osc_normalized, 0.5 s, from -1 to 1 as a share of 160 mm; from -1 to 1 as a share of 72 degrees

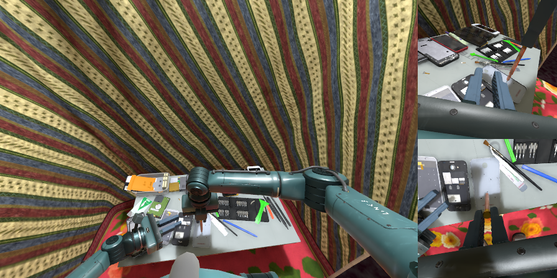R 400 -16 383, 0 0 -100, 0 -100 0, 12. L 427 75 332, 42 -88 -21, -90 -43 0, 17. Base. Camera 115 -10 954, 79 -9 -61, -12 -99 0

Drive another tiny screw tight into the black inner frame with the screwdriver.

[0.096, 0.113, 0.090, 0.000, 0.000, 0.000, 1.00, -0.003, -0.003, 0.000, 0.000, 0.000, -0.002, 0.69, 0.000, 0.000, 0.000]
